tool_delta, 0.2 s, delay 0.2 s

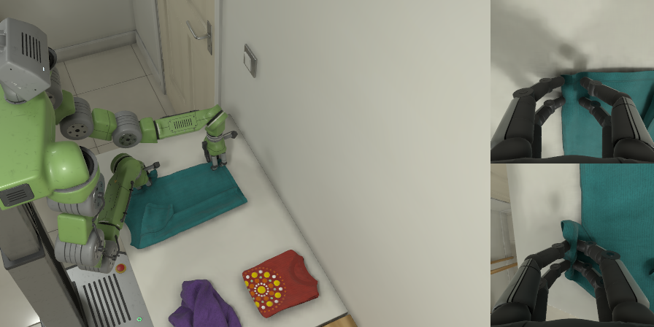R -302 1624 1162, 8 88 47, 39 41 -82, 0, tips 19 -7 147, 18 9 147, -18 6 148, -18 -10 147. L -41 1642 1260, 0 100 0, 43 -1 -90, 23, tips 18 19 146, 18 -20 146, -18 -19 147, -18 19 146. Base. Camera 1658, 4 79 61, 100 -5 0

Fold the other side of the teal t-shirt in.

R500500500t500531479i500457468m500457466r500542469 L499505503500500500488t500494500i500506500m500508500r500494500 B500500500
